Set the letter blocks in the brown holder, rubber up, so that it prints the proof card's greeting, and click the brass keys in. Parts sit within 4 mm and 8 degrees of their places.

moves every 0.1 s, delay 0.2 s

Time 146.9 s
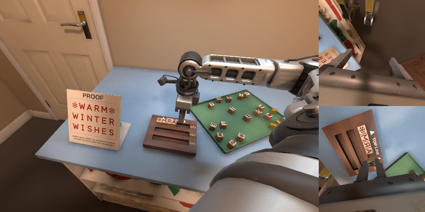C543 R521602342500600500520500598021e590546322 L427552248500600500421500438110e401483182 E463543

hold
R500500500500500500500
hold
R500500500
hold
R500503500
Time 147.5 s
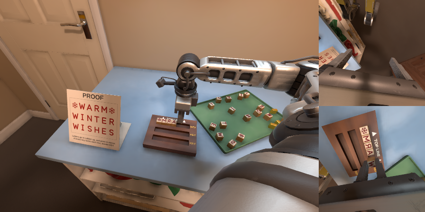C543 R521603342500600500519500598021e590546322 L427552248500600500421500438110e401483182 E463543

R500506500
R500509500
R500510500
R500508500
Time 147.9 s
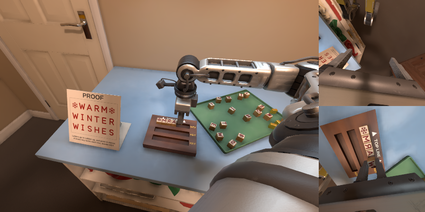C543 R521605342500600500519500598021e590547322 L427552248500600500421500438110e401483182 E463543

R500507500500499500500
R500506500
R500505500
R499505500
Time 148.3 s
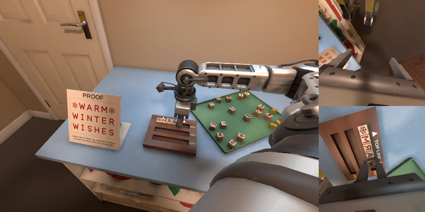C543 R521609342500600500518500598021e590548322 L427552248500600500421500438110e401483182 E463543

R499505500
R498505500
R498504500
hold
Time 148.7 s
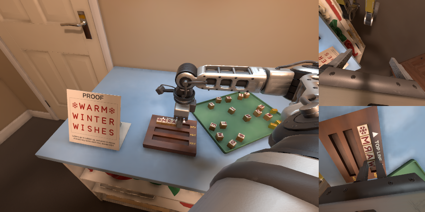C543 R520611342500600500518500598021e589549322 L427552248500600500421500438110e401483182 E463543

hold
hold
R500500500500500500514
R500500500500500500507
hold
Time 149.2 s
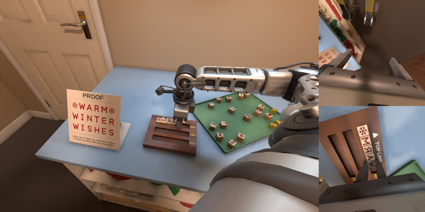C543 R520611342500600500518500598026e589549322 L427552248500600500421500438110e401483182 E463543

hold
R500499500
R500495500
R500489500
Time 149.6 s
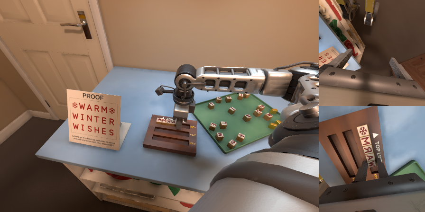C543 R520611342500600500518500598028e589549322 L427552248500600500421500438110e401483182 E463543

R500484500
R505484499500497500504
R514488497500492500500
R527493494500485500500
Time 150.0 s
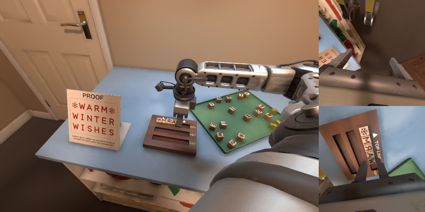C543 R521606342500600500516500599032e590547322 L427552248500600500421500438110e401483182 E463543

R542497490499476500500
R554499487499469500500
R560500486500466500500
R562500486500464500500e515434459
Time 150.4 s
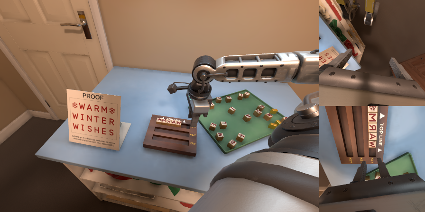C543 R538604338500600500483500599032e601527312 L427552248500600500421500438110e401483182 E463543

R562500486500464500500e508446459
R559500487500466500500
R554502487500468500500
R543504490500475500500
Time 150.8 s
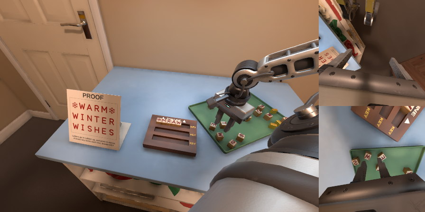C543 R564604332500600500436500577032e606503295 L427552248500600500421500438110e401483182 E463543

R527505494500484499500
R513504497499491499500
R505503499
hold
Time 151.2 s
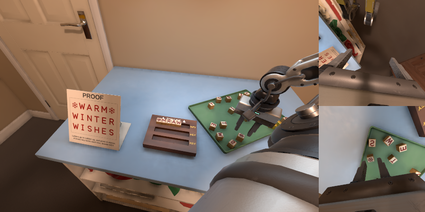C543 R577606329500600500418500557032e606498290 L427552248500600500421500438110e401483182 E463543

hold
hold
R500504500
R500508501
R499511501
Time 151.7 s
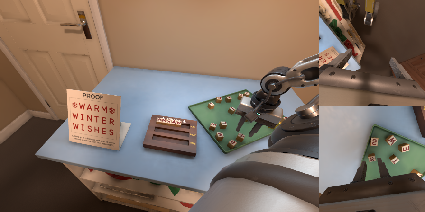C543 R577607329500600500418500557032e606498290 L427552248500600500421500438110e401483182 E463543

R499512500
R500512499
R500510500
R501506500
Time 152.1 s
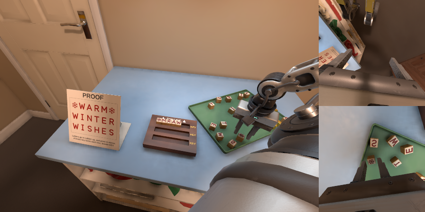C543 R577612329500600499418501557032e606501294 L427552248500600500421500438110e401483182 E463543

R500504500
hold
hold
hold
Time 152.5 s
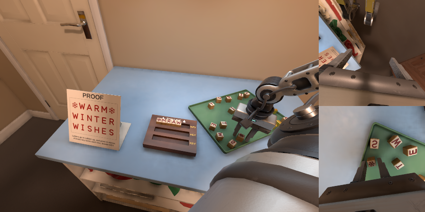C543 R577614329500600500418500557032e606502295 L427552248500600500421500438110e401483182 E463543

R500500500501500500480
hold
hold
hold
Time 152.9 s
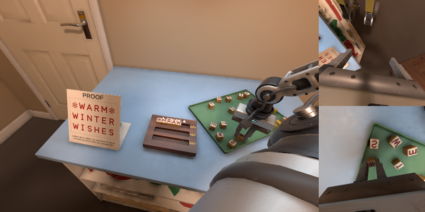C543 R577614329500600500418500557021e606502295 L427552248500600500421500438110e401483182 E463543

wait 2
R500496500
R500491500
R500484500
R500479500
R496477501499502500500
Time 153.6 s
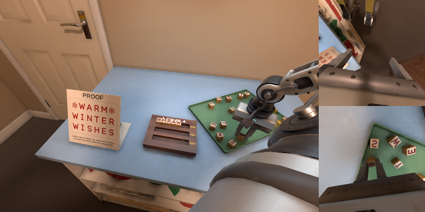C543 R577611329500600500418500557021e606500292 L427552248500600500421500438110e401483182 E463543

R490479502499507500500
R476486506500516500500
R461494509500524500500e501514518
R449499512500532500500
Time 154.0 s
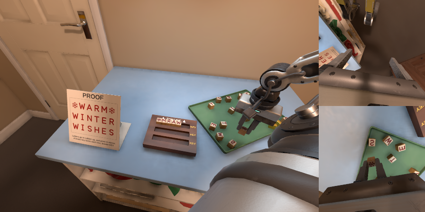C543 R574602330500600500423500563021e605497290 L427552248500600500421500438110e401483182 E463543

R443500515500537501500
R440500515500539501500
R440500514501539500500
R444502513501537500500
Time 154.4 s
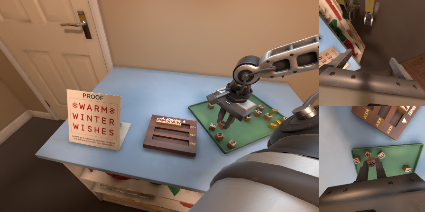C543 R551601335500600499461501592021e604513305 L427552248500600500421500438110e401483182 E463543

R452504512500532500500
R466505508500522500500
R480505504501513500500
R492504502501506500500
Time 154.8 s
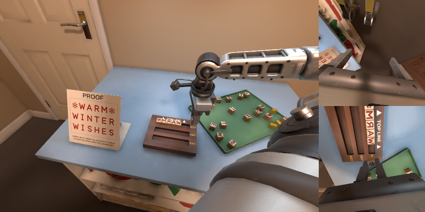C543 R529602340500600499510501599021e596540318 L427552248500600500421500438110e401483182 E463543

hold
R500501500
hold
hold
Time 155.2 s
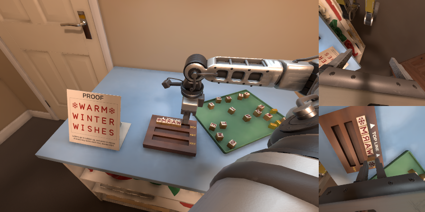C543 R526603341500600500518500598021e594543319 L427552248500600500421500438110e401483182 E463543

R500504499
R500507499
R500509499
R500509500
R500508500
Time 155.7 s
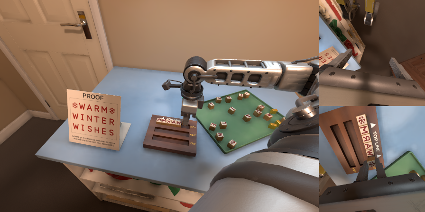C543 R526606341500600500518500598021e594544319 L427552248500600500421500438110e401483182 E463543

R500507500
R500506500
R500506500
R499505500
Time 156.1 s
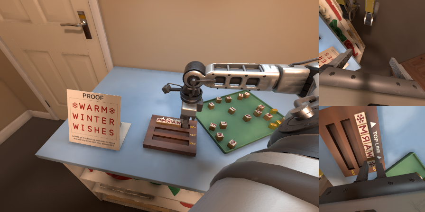C543 R526609341500600500518500598021e594545319 L427552248500600500421500438110e401483182 E463543

R499505500
R498505500
R498504500
R499502500
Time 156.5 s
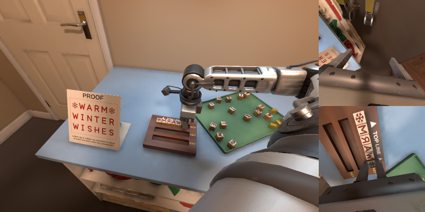C543 R525611341500600500518500598021e593547319 L427552248500600500421500438110e401483182 E463543

hold
hold
R500501500500500500514
R500501500500500500507
hold
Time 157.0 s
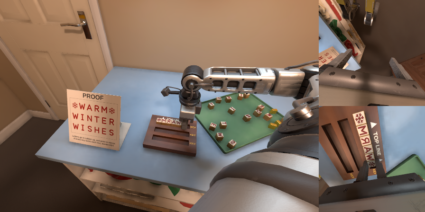C543 R525612341500600500518500598035e593547319 L427552248500600500421500438110e401483182 E463543

hold
R500498500
R500495500
R500489500
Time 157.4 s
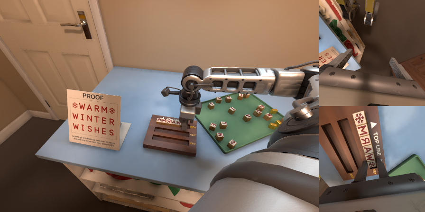C543 R525612341500600500518500598028e593547319 L427552248500600500421500438110e401483182 E463543

R500483500
R504483500500500500504
R512488501500499500500
R525493502499497500500
